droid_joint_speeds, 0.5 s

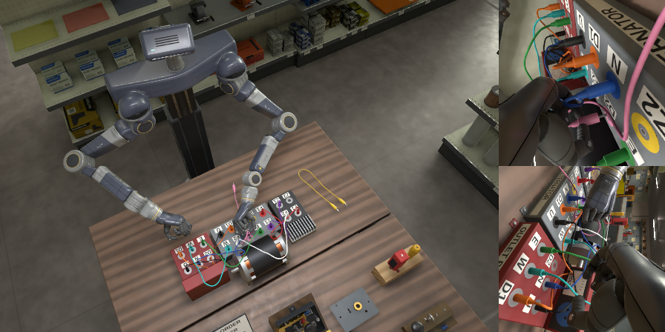R joints 83 72 -103 105 92 -30 -86, 511 -264 166, 69 -11 -71, 16 99 0, 14, tips 17 26 106, 17 68 108, 7 43 74, -10 40 66, -22 39 60. L joints 33 51 -98 81 5 -19 -20, 599 -7 90, 87 1 -50, -1 100 1, 2, tips 18 -34 106, 18 -57 108, 7 -45 63, -10 -43 56, -22 -42 51. Torso joints 671. Base. Camera 1184 -221 1587, -50 21 -84, 46 88 -5

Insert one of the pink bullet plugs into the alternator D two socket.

[0.00, 0.00, 0.00, 0.00, 0.00, 0.00, 0.00, 0.85, 0.000, 0.000, 0.000, 0.000, 0.000, 0.000, 0.000, 0.000, 0.000, 0.000, 0.000, 0.000, 0.000, 0.000, 0.000, 0.02, -0.09, 0.01, 0.09, -0.08, -0.09, -0.01, 1.00, 0.000, 0.000, 0.000, 0.000, 0.000, 0.000, 0.000, 0.000, 0.000, 0.000, 0.000, 0.000, 0.000, 0.000, 0.000, 0.000, 0.000, 0.000, 0.000]
